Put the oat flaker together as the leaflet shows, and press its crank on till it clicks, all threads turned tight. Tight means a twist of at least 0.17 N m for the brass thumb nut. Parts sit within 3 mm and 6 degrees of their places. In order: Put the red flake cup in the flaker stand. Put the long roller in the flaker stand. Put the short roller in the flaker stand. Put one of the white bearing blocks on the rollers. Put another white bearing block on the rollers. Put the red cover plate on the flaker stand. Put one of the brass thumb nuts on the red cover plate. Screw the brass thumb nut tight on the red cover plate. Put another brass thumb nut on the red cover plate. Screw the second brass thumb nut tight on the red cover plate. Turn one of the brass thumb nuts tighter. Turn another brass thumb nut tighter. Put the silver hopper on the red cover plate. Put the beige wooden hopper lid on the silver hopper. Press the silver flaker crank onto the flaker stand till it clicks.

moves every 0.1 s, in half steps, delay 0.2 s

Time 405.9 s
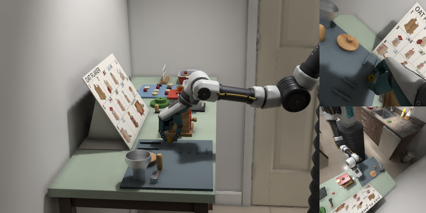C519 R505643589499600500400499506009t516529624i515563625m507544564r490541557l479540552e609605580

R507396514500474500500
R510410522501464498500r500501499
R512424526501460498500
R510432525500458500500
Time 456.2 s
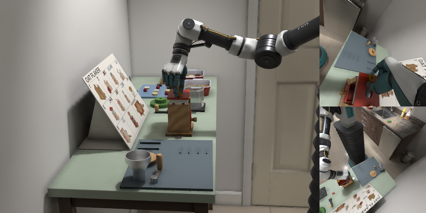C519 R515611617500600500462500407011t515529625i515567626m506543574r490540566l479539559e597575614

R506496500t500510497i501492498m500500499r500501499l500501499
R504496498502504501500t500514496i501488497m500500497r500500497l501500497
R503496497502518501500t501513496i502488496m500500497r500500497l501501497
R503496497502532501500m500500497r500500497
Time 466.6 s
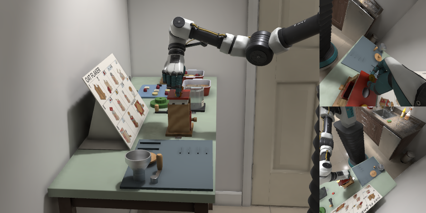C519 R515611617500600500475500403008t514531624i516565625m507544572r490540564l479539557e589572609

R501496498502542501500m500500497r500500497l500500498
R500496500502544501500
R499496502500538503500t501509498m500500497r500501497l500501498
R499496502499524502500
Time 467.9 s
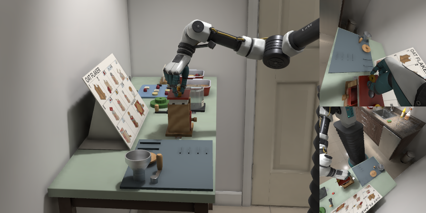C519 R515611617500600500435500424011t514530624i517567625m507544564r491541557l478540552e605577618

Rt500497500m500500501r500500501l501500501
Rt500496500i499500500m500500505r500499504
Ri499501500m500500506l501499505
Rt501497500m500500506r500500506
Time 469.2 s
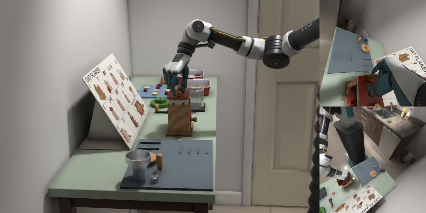C519 R515610617500600500431500428018t515524624i515570625m507543574r490540566l479539559e606577620

R509478545500516500500
R511482573500514500500
R513488586
R512500574500504500500
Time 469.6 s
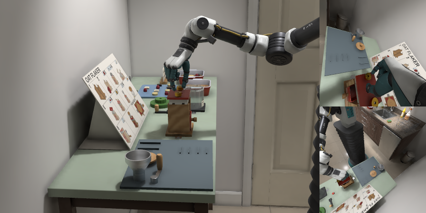C519 R516606620500600500423500436018t515524624i515570625m507543574r490540566l479539559e609574623

R509516550500502500500
R504526522
R502530504
R503522497
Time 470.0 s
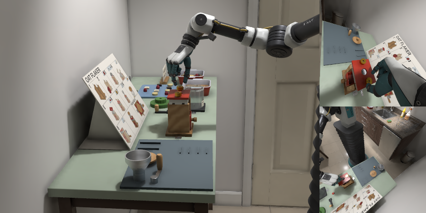C519 R517606635500600500421500439018t515524624i515570625m507543574r490540566l479539559e610569627

hold
hold
hold
Rt500504500i500496500
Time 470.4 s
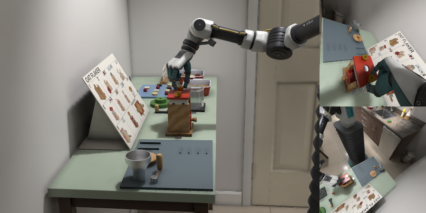C519 R518611636500600500420500439018t515524624i515570625m507543574r490540566l479539559e610571626

hold
Ri500496500
Rt500503500i500495500
Ri500501500
Rt500503501i500501500
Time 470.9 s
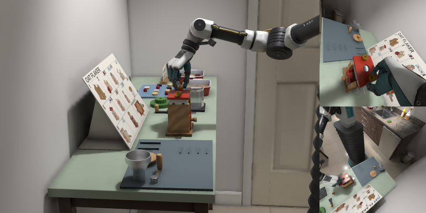C519 R517611636500600500420500439012t515528624i515567626m507543574r490540566l479539559e610571626

Rt500503501
Rt500504500
Rt500506500
Rt500503499i500497499
Rt500507498i501492498m500500498r500500499l500500499
Rt501510496i502488497m500500497r500500497l501500497
Rt501511496i502488497m500500497
Rm500500497r500500497l501501497
R503496497500502500500t501511497m500500497r500500497
Rm500500497l500500498
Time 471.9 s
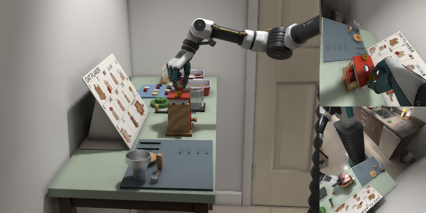C519 R518611636500600500420500439008t515532624i516566625m507544571r491540562l479539556e610571626

R503496497500506500500m500500497r500500497l500500498
R501496498500518500500
R503496497500532500500m500500497r499501497l500501498
R503494497502540501500
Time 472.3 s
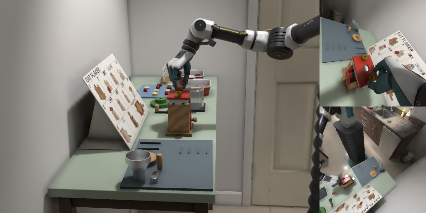C519 R518611636500600500419500442008t515532624i516566625m507544567r491540559l479540554e610571626

R503496497502542501500t503512497i501490498m500500497l500501498
R501496498500542500500
R501496498500542500500t505512497m500501498r500501499l500501499
R501496498500544500500
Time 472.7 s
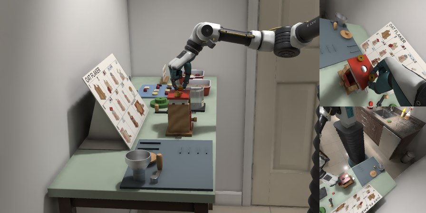C519 R518611636500600500405500468008t513532624i516566625m507544563r490541557l478541552e618570630

R501496498500544500500
R500496500500542500500t506512497i500490497r500502499
R500496500500538500500
R501496498500524500500
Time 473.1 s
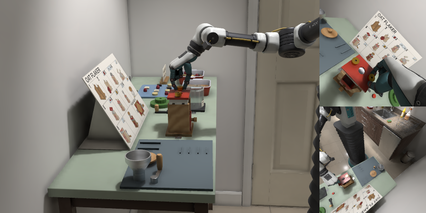C519 R518611636500600500400500496009t513532624i516566626m507545562r490542556l478542551e621572630

hold
hold
R501496496500516500500
R501496496500530500500t506518494i502485496m500500501r500500501
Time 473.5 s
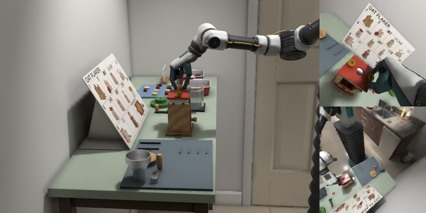C519 R518611637500600500400500507008t514532624i515566625m507545562r490543556l478542551e622573629

R501496493500540500500t507524491i503479493
R500496494500542500500
R500496494500542500500t508525490i503478492r500500499
R501496496501538498500m500501499
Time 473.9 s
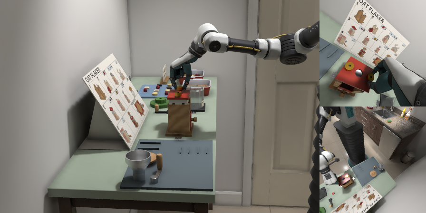C519 R518611636500600500405500530007t513533624i515565625m507545563r490543557l478542551e621578625

R501496496501526498500t509525490
R501496498
R501496498
hold
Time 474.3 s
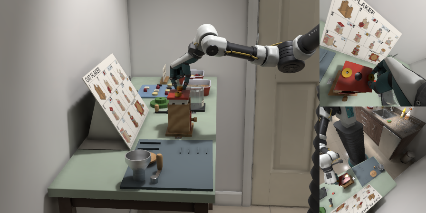C519 R518611636500600500411500546007t512533624i515565625m507545562r490543556l478542551e618583621

hold
hold
hold
R500496500t511525490
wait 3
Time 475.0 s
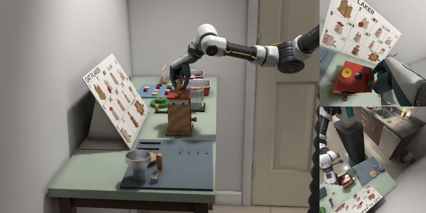C519 R518611636501600500411500546007t514533624i515565625m507546562r490543556l478542551e618583621

R498498499500514500500
R498498499500524500500
R500498497500532500500
R500496497500530500500
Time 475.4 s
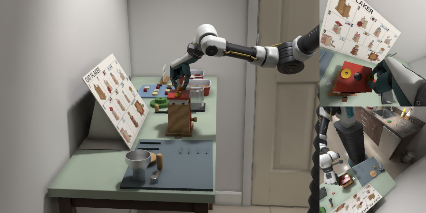C519 R518611636500600500414500550008t514532624i515564625m507546562r490543556l478542551e617583620

R500498497500522500500
Ri503480493
hold
hold
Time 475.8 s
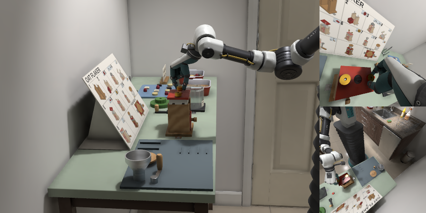C519 R518611636500600500423500564008t513532624i515564625m507546562r490543556l478542551e614587615

R500496500500514500500
R500496500500524500500
R500496497500532500500
R495498493502530501500
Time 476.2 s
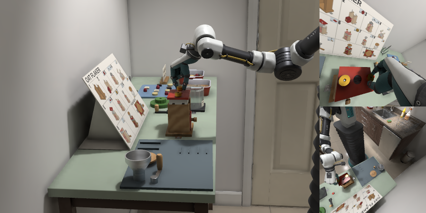C519 R518611637501600500426501567007t515532624i515563625m507545562r490543556l478542551e613587614

R492496493502520501500
hold
R494496495
hold
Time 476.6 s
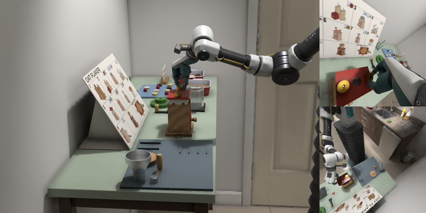C519 R518611637501600500438500579006t515533624i515562624m507545562r490543556l478542551e609590609

hold
Rt505513496i501491497
Rt500499500i500499500
Rt500498500i500502500
Rt501496500i500504500
Rt502494500i500506500m500500502r500499502l500499501
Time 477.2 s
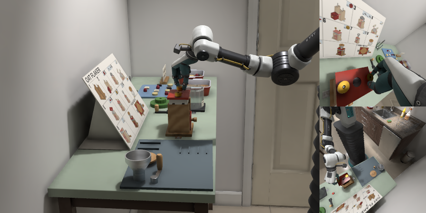C519 R518611637500600500438500579009t513531624i515563625m507545562r490543556l478542551e609590609

Rt503494500i500506501m500498507r500497503l500500503
Ri500502501m500498507r500498506l500499503
Rt500499500m499499507r500499504l501498506
Rm499500505
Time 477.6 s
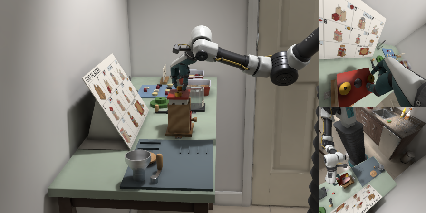C519 R517611636500600500438500579018t515524624i515570626m507544568r490540559l478541554e609590608

Rm500500502r500500502l500500503
R501498498500476500500m500500502r500500502l500500502
R500498500500434500500m500500502r500500502
R500496500500402500500r500500502
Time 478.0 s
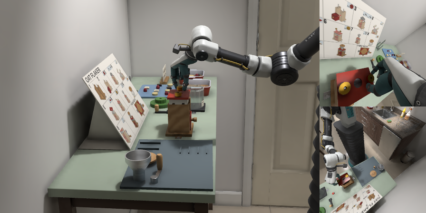C519 R517611636500600500435500576018t515524624i515570626m506543572r490540563l478540558e610590610

R504494498500388500500r500500502
R504494495499390502500t500505500i500494500r500500502
R501494496499402502500
R498494496499410502500t500505500i500493500
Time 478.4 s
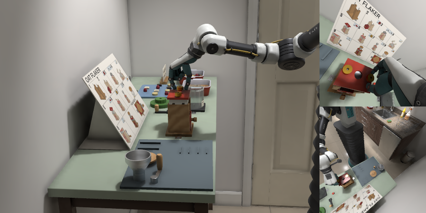C519 R518612637501600501403501525017t515524624i515569626m506543574r490540565l478539559e619581623

R498494496499436502500t500505500i500498499
Rt500504500
R503496497500492500500t500501500i501495499
Rt500505498i501491498m500500499r500500499
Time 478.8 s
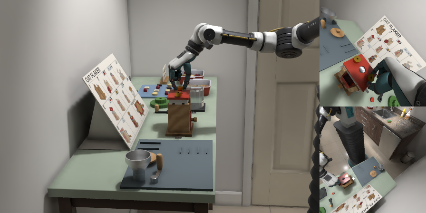C519 R517611636500600501404500474010t515529625i515565626m506543574r490540566l478539559e619571629

R503496497500510500500t501509497i502486497m500500497r500500497l501500497
R501496498500528500500t501511497i502485496
R503496497500538500500m500500497r500500497
R504496498500542500500m500500497r500500497l500500498
